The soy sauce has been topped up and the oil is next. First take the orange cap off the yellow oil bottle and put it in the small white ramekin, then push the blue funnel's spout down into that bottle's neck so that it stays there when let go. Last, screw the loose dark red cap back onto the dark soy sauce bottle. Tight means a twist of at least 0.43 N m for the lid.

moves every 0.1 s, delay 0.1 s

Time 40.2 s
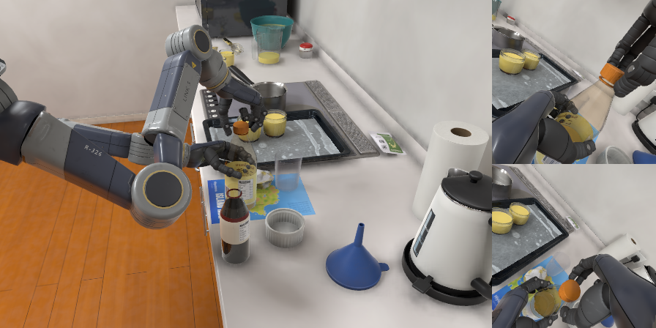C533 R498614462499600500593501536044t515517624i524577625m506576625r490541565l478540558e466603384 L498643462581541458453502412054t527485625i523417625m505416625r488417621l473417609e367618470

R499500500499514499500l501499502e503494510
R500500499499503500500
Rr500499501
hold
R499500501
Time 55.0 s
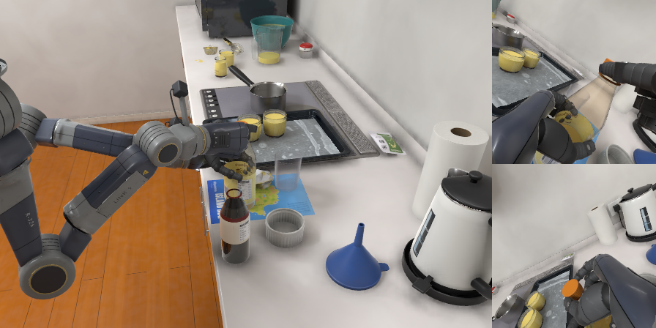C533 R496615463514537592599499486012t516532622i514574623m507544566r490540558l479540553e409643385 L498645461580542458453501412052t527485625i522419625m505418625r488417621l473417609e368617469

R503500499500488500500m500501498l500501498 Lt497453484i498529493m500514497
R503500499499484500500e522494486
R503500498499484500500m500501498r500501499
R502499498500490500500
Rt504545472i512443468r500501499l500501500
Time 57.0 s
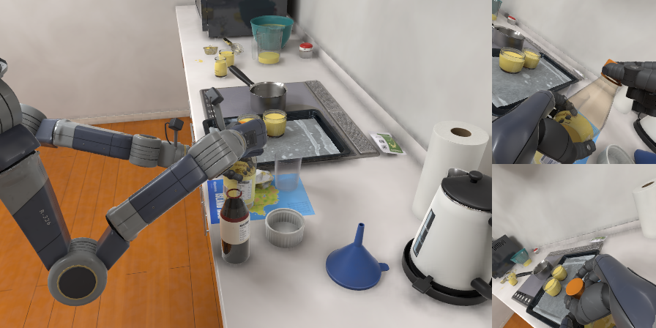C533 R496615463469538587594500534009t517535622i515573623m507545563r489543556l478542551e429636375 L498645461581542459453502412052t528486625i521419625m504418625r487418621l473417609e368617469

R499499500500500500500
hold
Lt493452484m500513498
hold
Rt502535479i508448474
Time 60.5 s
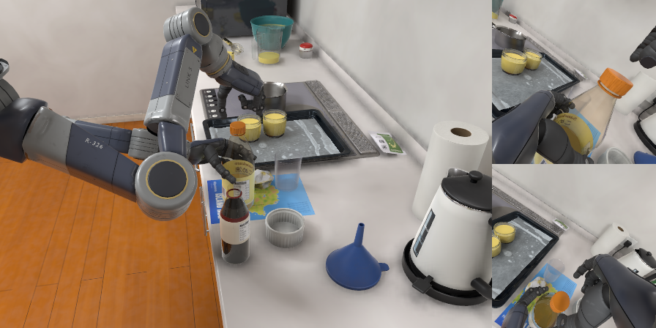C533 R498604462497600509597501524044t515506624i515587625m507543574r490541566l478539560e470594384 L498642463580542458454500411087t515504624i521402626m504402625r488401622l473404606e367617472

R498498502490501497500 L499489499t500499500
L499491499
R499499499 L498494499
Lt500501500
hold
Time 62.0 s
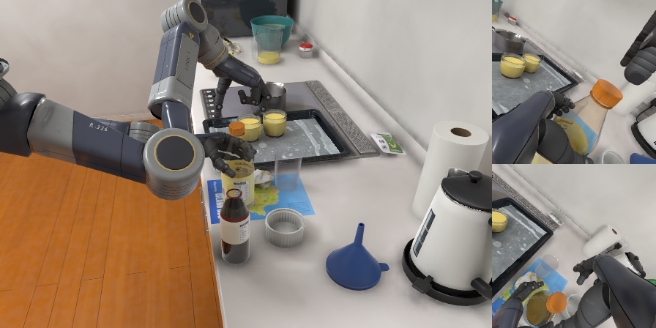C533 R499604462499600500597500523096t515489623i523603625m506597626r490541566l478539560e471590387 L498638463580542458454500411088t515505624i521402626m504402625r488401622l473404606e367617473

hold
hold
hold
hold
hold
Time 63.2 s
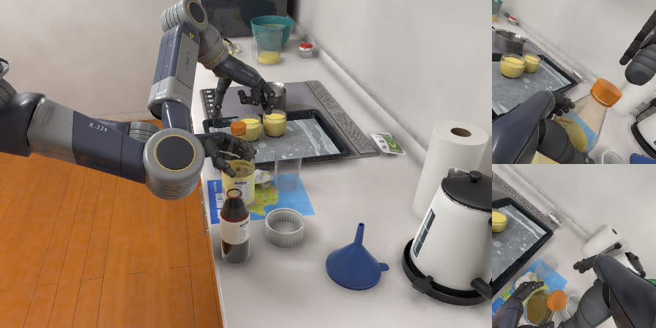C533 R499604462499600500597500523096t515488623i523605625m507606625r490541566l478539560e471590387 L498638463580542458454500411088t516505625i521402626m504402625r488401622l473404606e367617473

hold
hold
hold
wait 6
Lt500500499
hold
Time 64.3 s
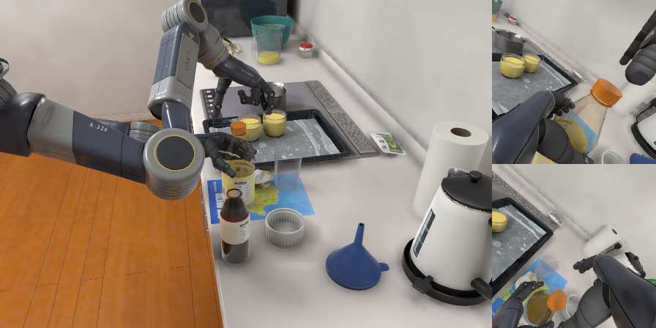C533 R499604462499600500597500523096t515488623i523605625m507606625r490541566l478539560e471590387 L498638463580542458454500411088t515505625i521402626m504402625r488401622l473404606e367617473

hold
hold
Lt500500501
hold
hold
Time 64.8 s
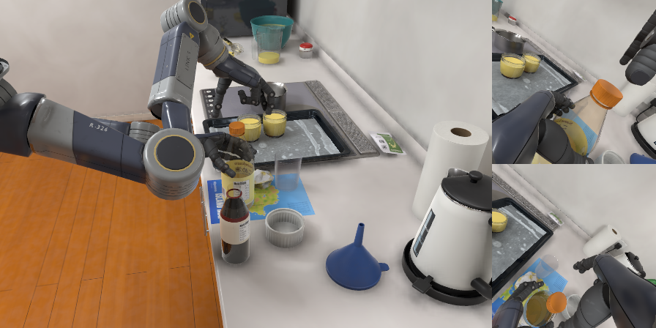C533 R499604462499600500597500523096t515488623i523605625m507606625r490541566l478539560e471590387 L498638463580542458454500411088t515505624i521402626m504402625r488401622l473404606e367617473

Lt500499500
hold
hold
hold
hold
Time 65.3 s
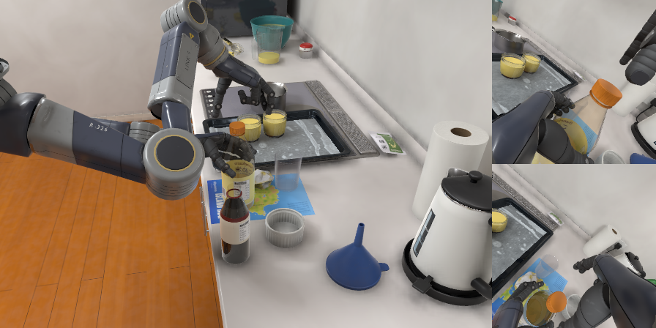C533 R499604462499600500597500523096t515488623i523605625m507606625r490541566l478539560e471590387 L498638463580542458454500411088t515505624i521402626m504402625r488401622l473404606e367617473

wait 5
Lt500499500
hold
hold
Lt499499500
hold
hold
hold
Lt500501500
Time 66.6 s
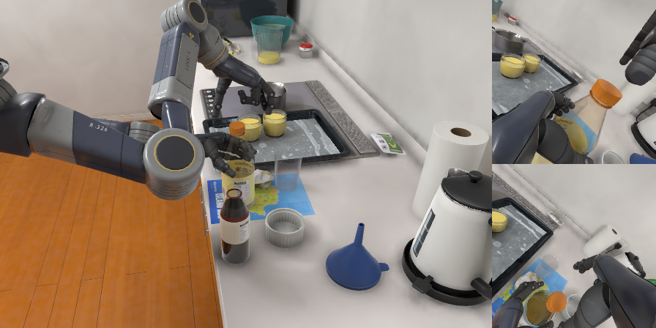C533 R499604462499600500597500523096t515488623i523605625m507606625r490541566l478539560e471590387 L498638463580542458454500411087t515504624i521402626m504402625r488401622l473403606e367617473

hold
hold
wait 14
Rt500502501i500499501m500499500 L498499500t500498500m500501500l499500500
R497501500t500515502i500490501m500491500 L497499500t501493501i500502500m500502500r500503500
R495503500500501499500t500517502i500488501m500488500 L495499499t501474501i500513501m500507500
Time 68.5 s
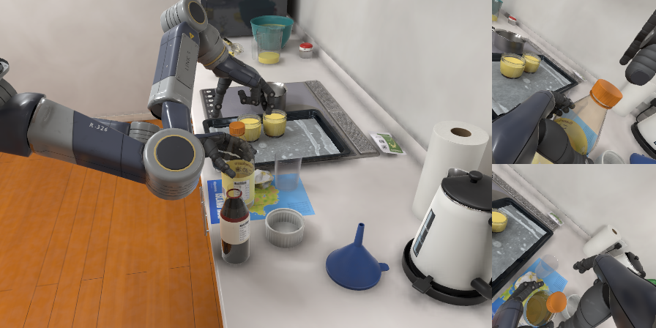C533 R499604462499600500597500523096t515489623i523603625m507606625r490541566l478539560e471590387 L498638463580542458454500411087t515504624i521402626m504402625r488402622l473404607e367617473

R493504500500502499500t500513500i500488500m500488500 L494499499t502454496i500523501m500513500r500505500l500501501
R492504500500502500500t500508499i500490499m500488500 L495499500t502455493i499523500m500512499
R494504501500502500500t500511500i500490500m500488500 L497499500t503449486i499530499m500514499
R496504501t500508500i500488500m500488500 Lm500514499
R497502500t500506500i500495500m500489500e500498499 Lt504450480i500535494m501521497r500508500l500506502
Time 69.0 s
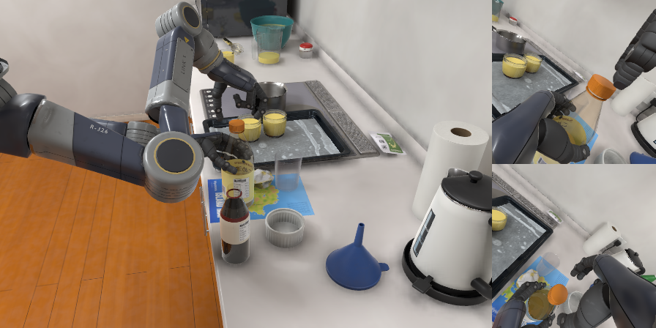C533 R496606463500600501598500520063t515509624i523586625m506587625r490541566l478539560e471592388 L496638463580542458454500411062t516486626i521410626m504408625r488407622l473406607e366618473

Rt500503500i500495500m500495500 Lt505448476i500540490m501527495r500515500l500514502
Rt500503500i500497500m500496500 Lt505448475i499540490m501527495r500515500l500514501
Rt500499500i501500500m500499500 Lt506447475i499536491m500524496r500507499
Rt500513498i500494499m500492498r500500499l501500499 Lt506445474i499533492m500521496r500506499l500501500
Rt500502500i500499500m500499500r500500501l501500500 Li499533492m500520496l501503500
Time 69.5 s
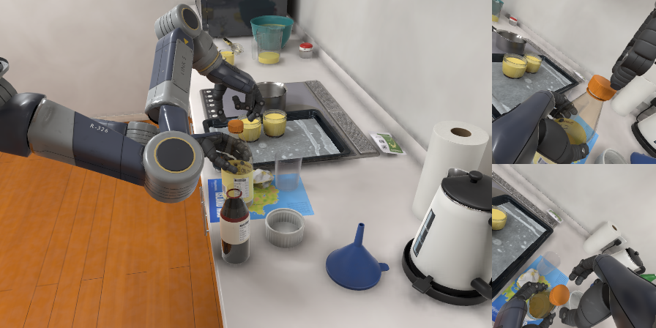C533 R496607463500600500598500519047t515515624i524578625m506577625r490541566l478539560e471592387 L496638463580542458454500411053t516485625i522418625m504415625r487415622l472419609e366618473

R498498499t501514498i499492499m500494499r500500499l501500499 L498498498
R497498499t500495501i500502501m500504501r500500501l500500501 L497498498
Ri500502500
R498499499
hold
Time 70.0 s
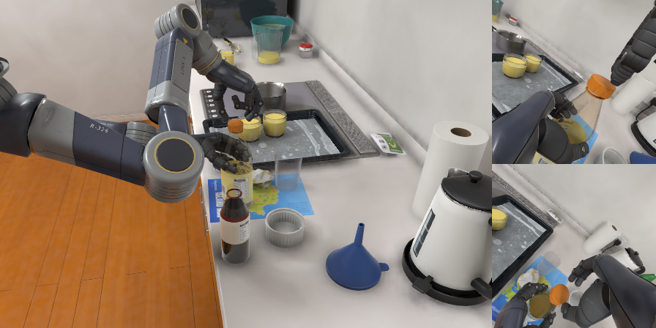C533 R495607463500600500598500519042t515519625i523575625m506576625r490541566l479539560e471592387 L496638462580542458454500411052t516484624i521417625m504415625r487415622l472420609e365618473

hold
L499501499t505446475r501507499l501503500
L499504499
L498508500
L497512500
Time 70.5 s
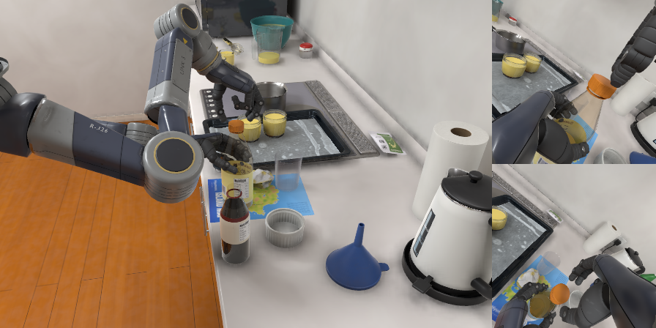C533 R495607462500600500598500519044t515517625i523576625m506577625r490541566l479539560e471592387 L496638462580542458453501412052t517484625i521417625m504416625r488416621l473420609e365618473

L498515500
L498516501
L497516502
Li498532492r499508500l499504501
hold
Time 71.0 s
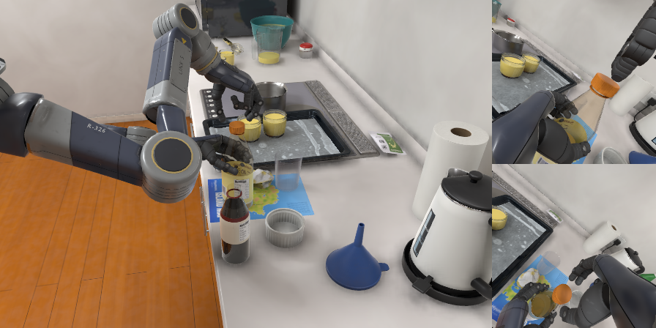C533 R495606462500600500598500519044t515517625i523576625m506577625r490541566l479539560e471592387 L496639462581541458453503412052t519484625i523418625m505416625r488416621l474420609e366618472

hold
R500503501t500501500i500499500m500499500 L497515502
R500507502
R500512502499501500500
R500514502
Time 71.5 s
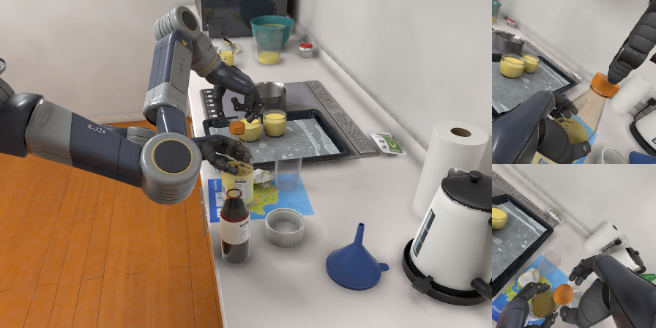C533 R495609463500600500598500519042t515518625i523575625m506576625r490541566l479539560e470593388 L496639462581541458453503412052t520484625i523418625m505416625r488417621l473421609e366618472

R501513502
R501509501
R500504501
hold
hold
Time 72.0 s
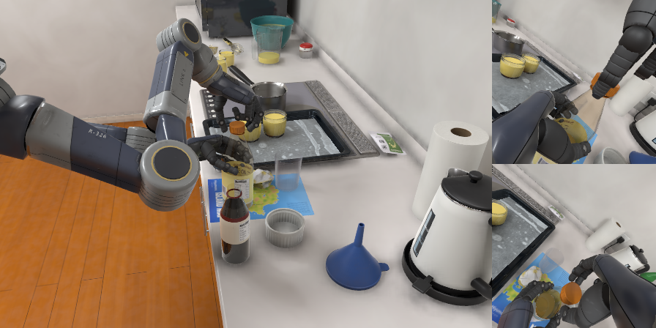C533 R496614464500600500598500519042t515518625i523575625m506576625r490541566l479539560e469596387 L497639462581541458453503412052t520484625i523418625m505416625r488417621l473421609e366618472

hold
hold
R500500500
R501501501
hold
hold
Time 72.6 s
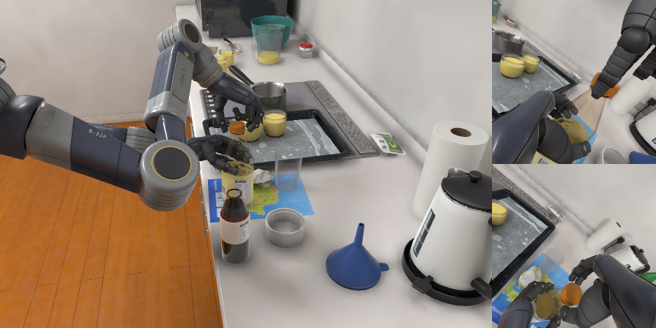C533 R496614464500600500598500519042t515518625i523575625m506576625r490541566l479539560e469596388 L496639462581541458453503412052t520484625i523418625m505416625r488417621l473421609e366618472

hold
Rt500506500i500496500m500495500
hold
Ri500496500m500495500
Rt500504499i500499500m500499499l500500499
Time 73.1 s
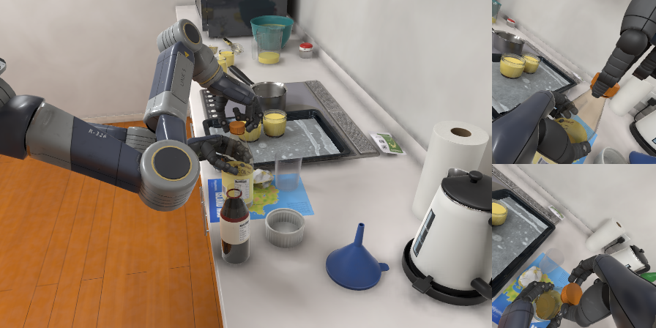C533 R496614464500600500598500519033t515522625i523571625m506571625r490541566l479539560e469596388 L497639462581541458453503412052t520484625i523418625m505416625r488417621l473421609e366618472

Rt501516496i500495499m500494498r500500498l500500498
Rt502527491i499489497m499489496r500500497l501500497
Rt503532488i499486496m499485495
Rt503528490i498488497m499486495r500500497l501501497
Rt504534486i498484495m500482493r500500497
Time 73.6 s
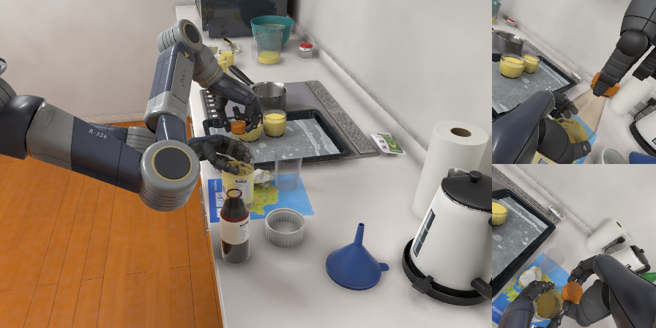C533 R496614464500600499598500519027t515527624i524569624m506569625r490541563l479539557e469596388 L497639462581541458453503412052t520484625i523418625m505416625r488417621l473421609e366618472

Rt504535485i498483495m500482493l501500498
Rt504536485i498482495m500481493r500500497l500500498
Rl500500498
hold
Rt504537484r500501497l500501498
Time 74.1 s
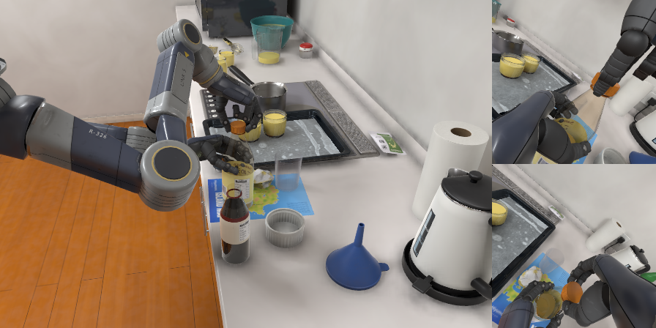C533 R496614464500600500598500519026t515526624i524567625m506569625r490540559l479540553e469596388 L497639462581541458453503412052t520484625i523418625m505416625r488417621l473421609e366618472

hold
R500499500500493500500t505541480i497481493m499479491
R500500500500482500500t505542479i497480493r500501499l500501499
R499500500500474500500e497503478
R499499500500471500500r500501499
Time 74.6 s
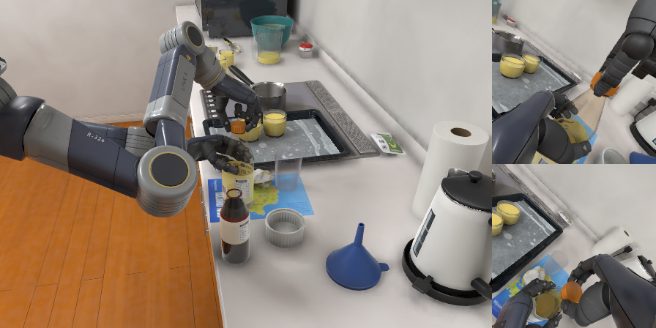C533 R496614464500600499593500536026t520527624i523568625m506567625r490542557l478541551e469597385 L497639462581541458453503412052t520484625i523418625m505416625r488417621l473421609e366618472

R499499500500471500500t498542479i498478492r500501499
R499500501501471500500
R499499501501477500500t491541480m500483492 Lt501447475r500508499
R498499500500488500500t488541480m500484493e500497494
Rt486540480m501484492
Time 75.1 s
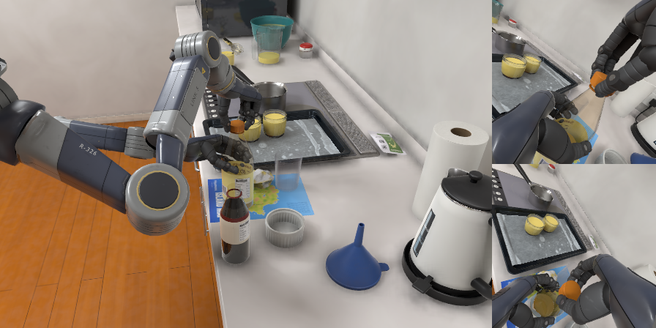C533 R496614464501600500567500574022t529529623i524569625m504564624r490543556l478542551e467598375 L497639462581541459454503411051t522484624i523418625m505417625r487418621l473422609e366619471

R499499500
Rt484539480
R499499500500494501500
R499499499500484501500
R499499499500483500500
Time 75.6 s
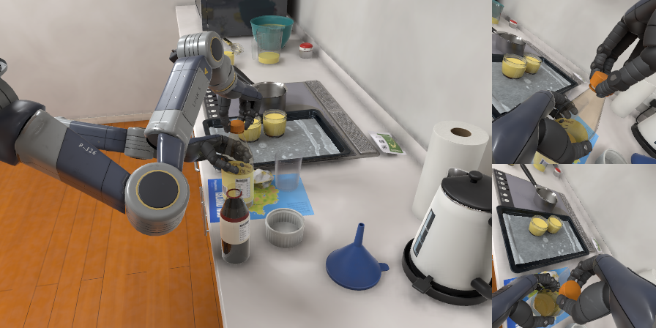C533 R496614464500600500559500581022t529529623i524568625m505565624r490543556l478542551e466598374 L497639462582541459454503411051t522484624i523418625m505417625r487418621l473422609e366619471

hold
R499499500500496500500
hold
hold
R498499500500490500500
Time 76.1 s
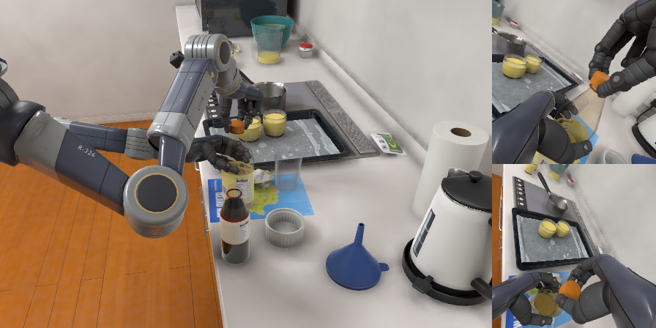C533 R496614464501600500554500584021t530530623i524568625m505564624r490543556l478542551e466598374 L497640462582541460455503411051t522484624i523418625m504417625r487418621l473422610e366619471

R498499500500484500500
R499499499500487500500
hold
hold
hold
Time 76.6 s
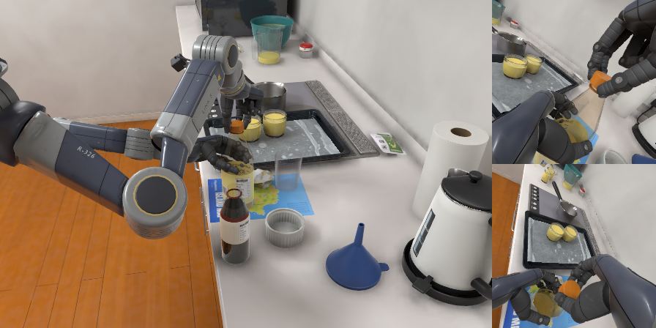C533 R496614464501600500541500591020t533531622i524568625m505563623r490543556l478542551e466598373 L497640462582541460455503411051t523484624i522418625m504417625r487418621l473422610e366619471

R498499500500490501500
R498499500500483501500
R498498500500487500500m501487494
hold
hold
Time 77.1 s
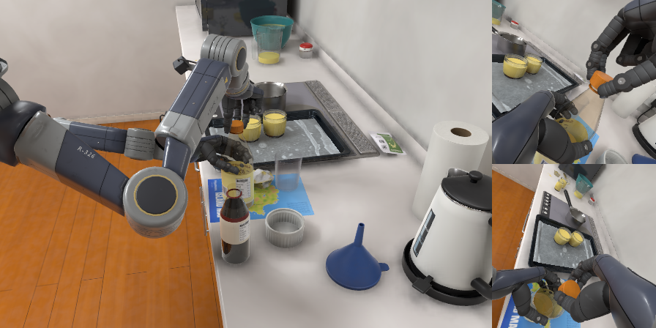C533 R496614464501600500529500596018t535532622i523569625m505562623r490543556l478542551e466598374 L497640462582541460455503411051t523484624i522418625m504417625r487418621l473423610e366619471

R498498499500494501500
R498499499499492501500t477535483i499479493m501489495
R498498500499493500500t476534484i499480494m501490496
Rt476533485
Rt476532485i497482494
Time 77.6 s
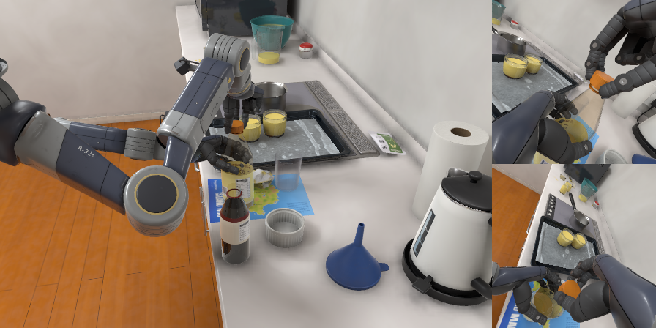C533 R496614464501600500523500597018t535532622i526568625m505562623r490543556l478542551e466598374 L497640462582541460455503411051t523484624i522418625m504417625r487418621l473423610e366619471

R498499499
Rt478536481i496479493m501486493
R498499499500497501500t481542476i496475491m501482491
R498499500500496501500t481543475i495474490m501482490
Ri495475490e502495500
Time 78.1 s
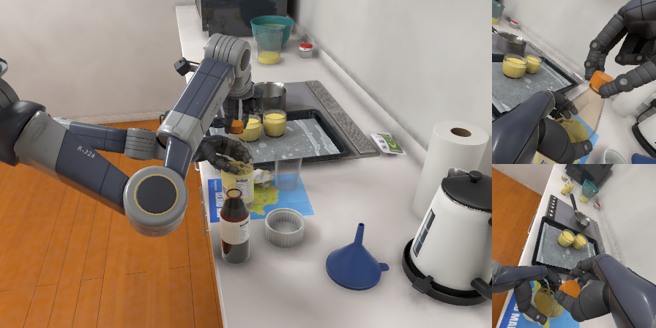C533 R496614464501600500521500598017t535534622i526568625m504563623r490543556l478542551e466598374 L497640462582541460455503411051t523484624i522418625m504417625r487418621l473423610e366619471

R498499500499496500500m501481490
hold
R498499499500497501500
hold
hold
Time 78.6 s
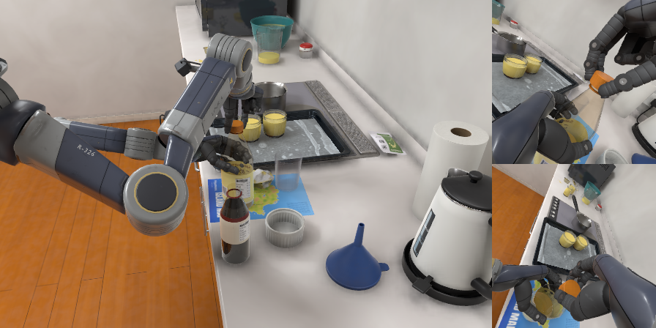C533 R496615464501600500520500598016t536534622i527568625m505562623r490543556l478542551e467597374 L496640462582541460455503411051t523484624i522418625m504418625r487418621l473423610e366619471

R498498500499495500500
R499498500499491500500
R499498500500489501500
R499498499500490501500
hold
